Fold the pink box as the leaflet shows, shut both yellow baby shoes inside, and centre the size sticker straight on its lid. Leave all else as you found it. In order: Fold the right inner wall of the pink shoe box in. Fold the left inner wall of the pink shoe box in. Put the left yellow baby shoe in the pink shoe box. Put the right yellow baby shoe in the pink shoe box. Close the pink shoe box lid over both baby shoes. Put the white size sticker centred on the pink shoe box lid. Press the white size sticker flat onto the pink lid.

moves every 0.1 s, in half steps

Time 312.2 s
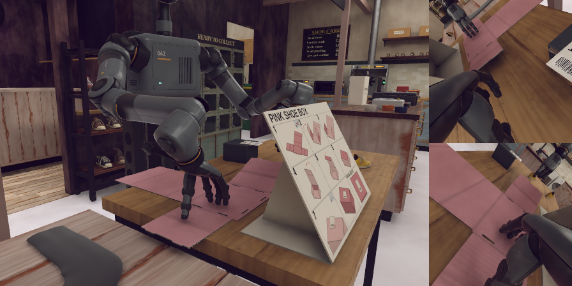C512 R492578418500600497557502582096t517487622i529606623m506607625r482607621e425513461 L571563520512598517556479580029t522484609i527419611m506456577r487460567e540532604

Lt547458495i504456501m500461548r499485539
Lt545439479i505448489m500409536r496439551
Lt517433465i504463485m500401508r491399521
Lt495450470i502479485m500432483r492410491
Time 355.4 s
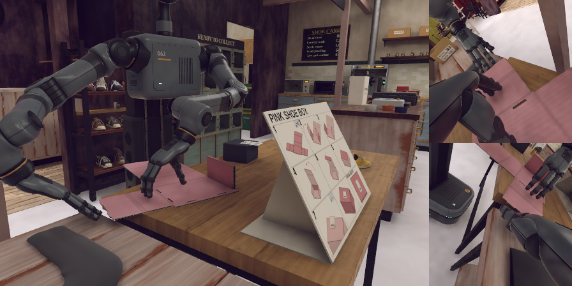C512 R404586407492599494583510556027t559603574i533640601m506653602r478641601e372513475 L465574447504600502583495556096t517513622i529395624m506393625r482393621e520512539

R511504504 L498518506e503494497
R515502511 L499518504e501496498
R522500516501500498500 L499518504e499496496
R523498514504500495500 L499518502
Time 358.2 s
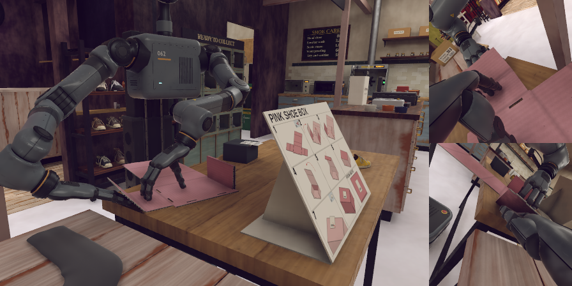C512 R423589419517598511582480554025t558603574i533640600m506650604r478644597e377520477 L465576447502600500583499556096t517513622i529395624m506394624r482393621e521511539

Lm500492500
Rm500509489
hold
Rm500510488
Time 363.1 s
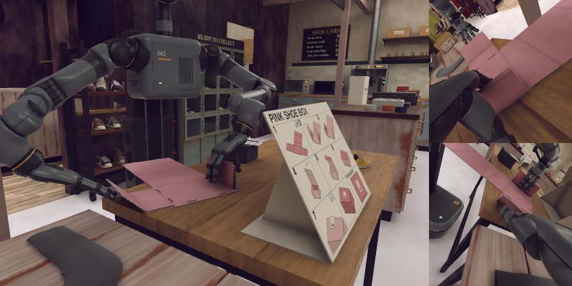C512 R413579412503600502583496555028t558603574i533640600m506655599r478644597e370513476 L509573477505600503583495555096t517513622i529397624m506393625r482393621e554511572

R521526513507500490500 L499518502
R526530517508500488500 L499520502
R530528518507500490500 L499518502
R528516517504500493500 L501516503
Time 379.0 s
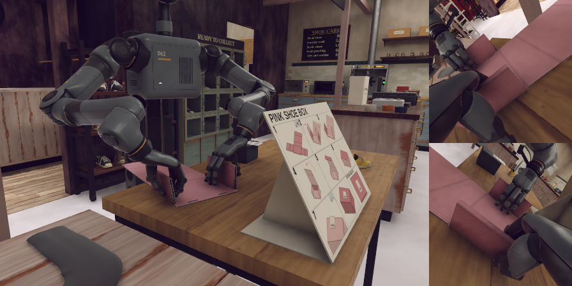C512 R468576436508600505582491556004t517540620i525560623m506561622r486562620e381522475 L509576477503600500583498556096t517513622i529393623m506393625r482393621e553512573

R501502496t503520491r500497499 L500514500
Rt503518493i499484494
Rt502516494i499485495m500495499r500498500 Lm500497500
Rt502514495i499486495m500496499r500499500
Rt502513496i499487496
Rt501510497i499492498m500497499
Rt501507498i500494498m500498499
R504504499495500509500t500505498i500495498m500499499 Lm500498500
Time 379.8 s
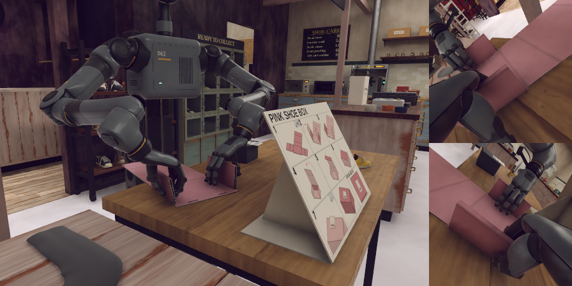C512 R468575436509599505582490556005t517539622i525560624m506561623r486561620e382522475 L509576477503600500583497556096t517513622i529393623m506392625r482393621e553512573

R510502501488500519500t500502499i500496498
R512502502484500524500i500494498r500501500
R511504504481500525500t501506498i500494498m500499500r500500501 Lm500497500
R513504506481500527500t501510497i500494498m500499501
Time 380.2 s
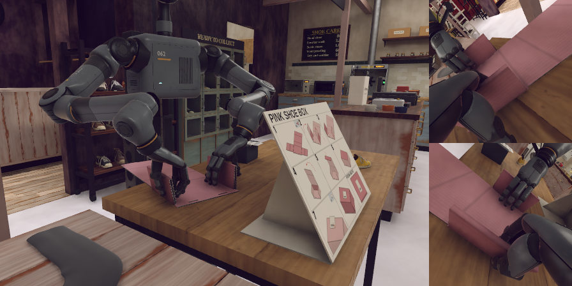C512 R469575436493600494582509556007t517536622i525558623m506560622r486561620e383520472 L509576477503600500583497556096t517513622i529393623m506393624r482393621e553512573

R513504506481500527500t501512497r500499500
R511506504481500525500t501513496r500498499
R510506503484500524500t501512497i500495499
R508506502487500521500t500510497i500496499
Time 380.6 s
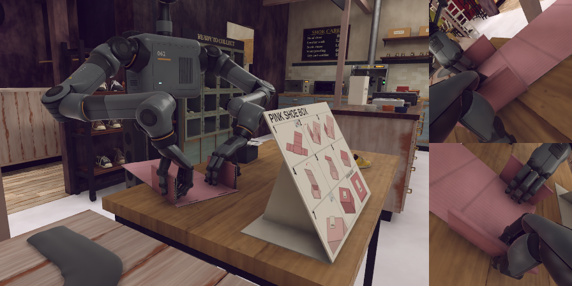C512 R470575437474595482578532554006t517537623i525558623m506560623r486560620e387518469 L509576477503600500583497556096t517513622i529393623m506392624r482393621e553512573

R506506502489500515500t500508498 Lm500498500
R504506501493500508500t500506498i500498500r500501501
Rt500504499i500499500m500501500
Rt500503499 Lm500498501
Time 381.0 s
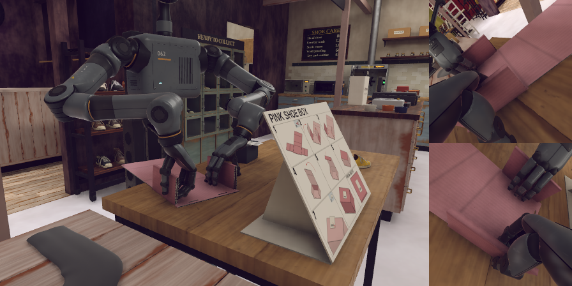C512 R471575437467592477576540552008t517535623i525559624m506561623r486561621e389518468 L509576477503600501583497556096t517513622i529393623m506392624r482393621e553512573

Rt500503499i501500500
Rt500502499 Lt500498501i499507502m500504501r500503500
R501502498t500501500 L500504500t500496501i499510501m500506500r500505500
Rt500500501 L500494500t500495501i499508501
R501498498t500499500i500501500m500501500r500502500 L502486501t500493501i500505500m500506501r500505500
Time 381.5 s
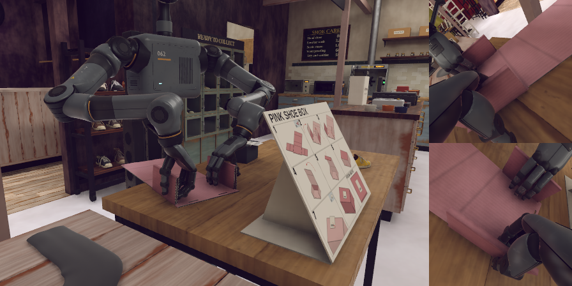C512 R471576437467592477576540552009t517535623i525560624m506561623r486561621e389518468 L509576477503600501583496556095t517510623i528402625m506395624r482397621e553512572

R500496500t500498500i500502500m500502500r500503500 L501482498i500505500m500506501r500505500
R500494500t500498500i500503500m500503500r500504500 L497488497m500506500r500505500
R498490499t500493500i501506500m500506500r499506500 L496494492i500505500r500505500
R494478498507498492500t500487500i501511500m500512501r499510500 L495498490500500500500i500505500m500505500r500505500
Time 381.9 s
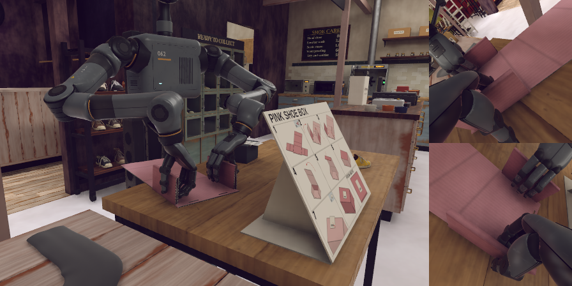C512 R471574437467592477575540552014t516533623i525562624m506563623r486564621e389518468 L509573477505600503583495556083t517505623i528407625m506403625r483402621e553511571

R490464499514498482500t500483500i501516501m500516501r499511500 L495500488499498502500i500505500m500505500r500505500
R485444500519500475500t500481500i502518501m500517501r499512500 L495502490t499499499i500505500m500505500r500505500
R479430500519500473500t500482500i502518500m500518500r499514501 L493502489t499496500i500505500m500505500r500505500
R465430493519500475500t500487500m500511500r499514500 L493502489t500495500i500505500m500505500r500505500
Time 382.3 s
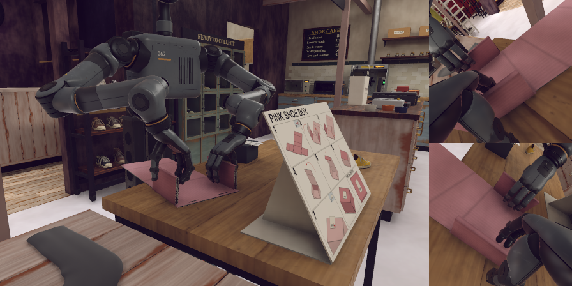C512 R468563437484598488580520556057t516511624i527584625m506584625r484580621e382515469 L508573474504600503582496557073t517502624i527414625m506409624r483409621e552511569

R446440485517500480500 L495504490497498501500t500495500i500505500m500505500r500505500
R426458474513500485500i500502500 L498502493t500496500i500505500m500505500r500505500
R412476465510500489500r500502500 L499500497500500500500t500496500i500505500m500505500r500505500
R403488460507500492500r500501500 Lt500496500i500505500m500505500r500505500
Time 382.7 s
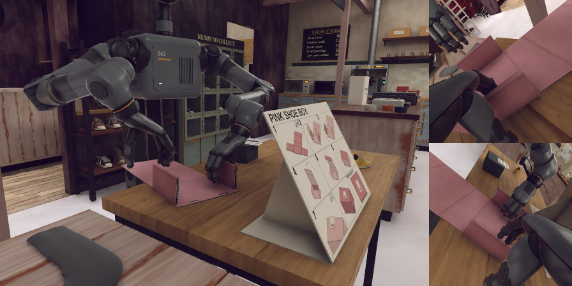C512 R454553432497600497582505557070t516503624i528590625m506590624r484589621e371511474 L507573472503600502582496557062t517497624i527420625m506415625r484415621e551512568

R407492462507500492500 Lt500496500i500505500m500505500r500505500
R443494475 Lt500496500i500505500m500505500r500505500
R482498492 Lt500495500i500505500m500505500r500505500
Lt500495500i500505500m500505500r500505500
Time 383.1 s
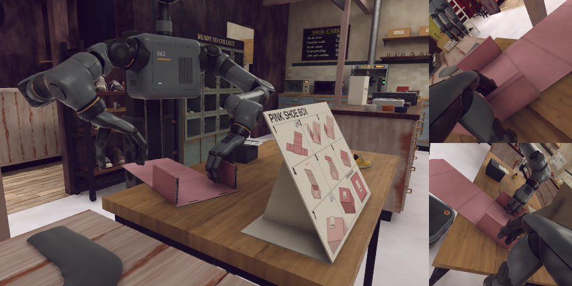C512 R441552427501600500582499557070t516503623i528590625m506590624r484590621e366509477 L507573472503600502582496557051t517492624i526426625m506422625r485422621e551512568

Lt500495500i500505500m500505500r500505500
Lt500495500i500505500m500505500r500505500
Lt500495500i500505500m500505500r500505500
R497500501 Lt500495500i500505500m500505500r500505500
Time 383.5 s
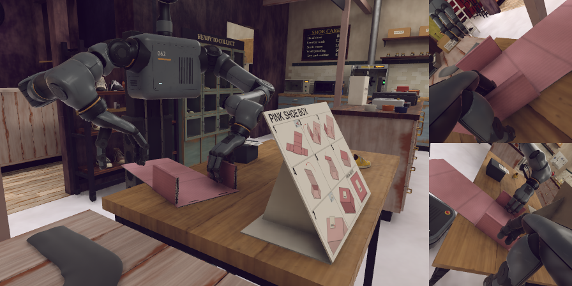C512 R441552427500600500582500557070t516503623i528590625m506590624r484590621e366509476 L507573472503600502582496557039t517486624i525432625m506428625r485428621e551512568

R499500504 Lt500494500i500505500m500505500r500505500
L499500502t500494500i500505500m500505500r500505500
L497500501t500494500i500505500m500505500r500505500
Lt500494500i499505500m500505500r500505500
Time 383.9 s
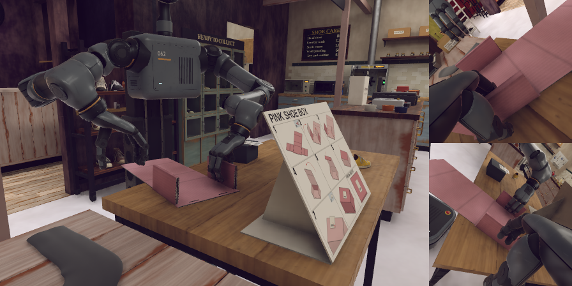C512 R441552428500600500582500557070t516503623i528590625m506590624r484590621e366509477 L507573473503600502582496557026t517479624i525438625m506434625r486434621e551512568

Lt500494500i499506500m500505500r500505500
Lt500494500i499506500m500505500r500505500
R500498500 Lt500494500i499506500m500505500r500505500
Lt500494500i499506500m500505500r500505500
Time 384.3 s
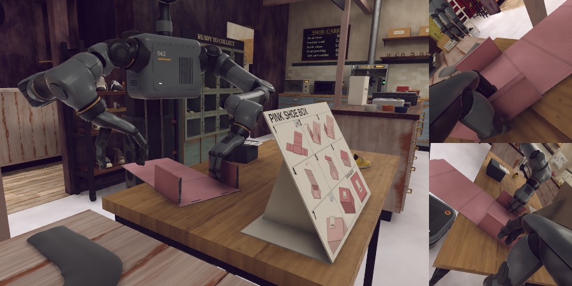C512 R441552428500600500582500557070t516503623i528590625m506590624r484590621e366509477 L506573473503600502582496557013t517472624i524445625m506440625r486440621e551512568

Lt500494500m500505500r500505500
Lt500499500i500502499m500505500r500505500
Lm500505500r500505500
Lt500491498i499507498m500501499r501508500
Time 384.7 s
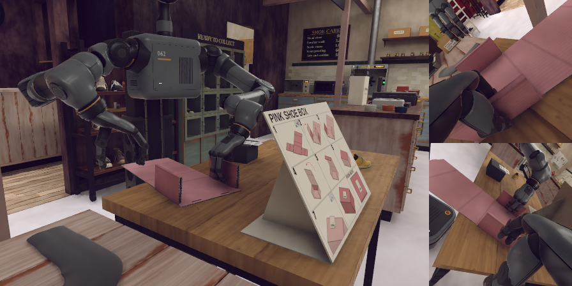C512 R441552428500600500582500557070t516503623i528590625m506590624r484590621e366509477 L506573473503600502582496557007t517471624i524448625m506446625r487446621e551512568

Lt502477493i499511496m500503498
Lt504466486i499517492m500505496
L497500510500490500500t505465484i498519491m500506496r501507497
L488498524500476500500t505465485i498521490m500506497r501508496
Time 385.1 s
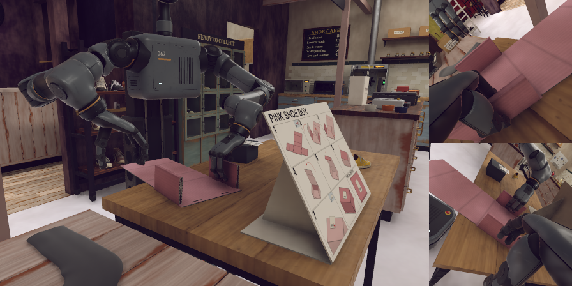C512 R441552428500600500582500557070t516503623i528590625m506590624r484590621e366509477 L506573473503600502580496559003t517468624i524448625m506448623r487449622e551512569

L483496534500468500500t504467485
L478498537500466500500
L478500535502466501500
L477500532502466501500
